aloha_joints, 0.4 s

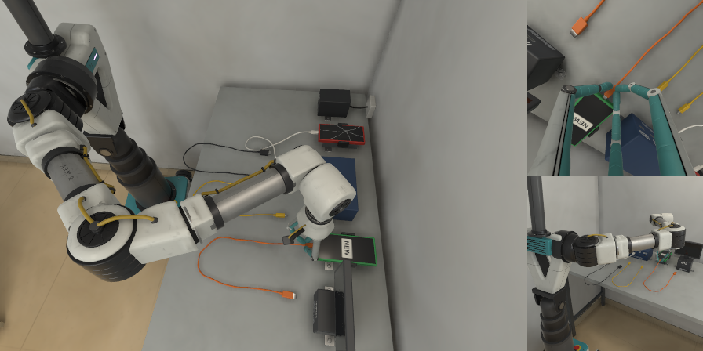R joints 105 56 -100 85 96 -88 -67, 647 -417 49, -5 1 -100, -10 99 1, 6, tips 0 -12 199, 3 5 199, -7 7 197. Torso joints 252. Base. Camera 553 -658 781, -1 54 -84, 100 -3 -3
[1.830, 0.973, -1.750, 1.491, 1.676, -1.543, -1.163, 0.03, 0.000, -0.012, 0.199, 0.003, 0.005, 0.199, -0.007, 0.007, 0.197, 0.252, 0.000, 0.000, 0.000]

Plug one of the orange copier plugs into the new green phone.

[1.833, 1.000, -1.744, 1.541, 1.679, -1.547, -1.082, 0.00, 0.000, -0.003, 0.196, -0.006, -0.003, 0.195, -0.003, 0.002, 0.196, 0.252, 0.000, 0.000, 0.000]
